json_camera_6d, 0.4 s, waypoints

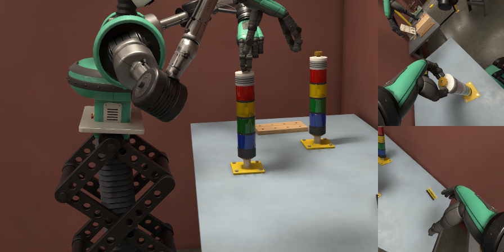R 194 -187 1204, 5 96 27, 99 -9 12, 96, tips 15 -12 123, 21 106 124, 4 106 125, -13 107 122, -28 104 102. L 171 -184 1538, 5 96 27, 1 -27 96, 33, tips 15 -23 124, 23 -71 125, 6 -71 126, -10 -40 66, -22 -39 59. Base. Camera 580, -6 -96 -27
{"right": {"position": [0.194, -0.187, 1.204], "rotation": [-0.136, -0.264, 0.955, 0.989, -0.089, 0.116], "gripper": 0.096, "thumb": [0.015, -0.012, 0.123], "index": [0.021, 0.106, 0.124], "middle": [0.004, 0.106, 0.125], "ring": [-0.013, 0.107, 0.122], "little": [-0.028, 0.104, 0.102]}, "left": {"position": [0.171, -0.184, 1.538], "rotation": [-0.999, 0.045, 0.028, 0.015, -0.273, 0.962], "gripper": 0.033, "thumb": [0.015, -0.023, 0.124], "index": [0.023, -0.071, 0.125], "middle": [0.006, -0.071, 0.126], "ring": [-0.010, -0.040, 0.066], "little": [-0.022, -0.039, 0.059]}, "base": [0.000, 0.000, 0.000]}

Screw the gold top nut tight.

{"right": {"position": [0.194, -0.187, 1.204], "rotation": [-0.136, -0.264, 0.955, 0.989, -0.089, 0.116], "gripper": 0.096, "thumb": [0.015, -0.012, 0.123], "index": [0.021, 0.106, 0.124], "middle": [0.004, 0.106, 0.125], "ring": [-0.013, 0.107, 0.122], "little": [-0.028, 0.104, 0.102]}, "left": {"position": [0.169, -0.185, 1.538], "rotation": [-0.680, 0.226, -0.697, -0.731, -0.150, 0.665], "gripper": 0.033, "thumb": [0.015, -0.023, 0.124], "index": [0.023, -0.071, 0.125], "middle": [0.006, -0.070, 0.126], "ring": [-0.010, -0.040, 0.066], "little": [-0.021, -0.039, 0.059]}, "base": [0.000, 0.000, 0.000]}
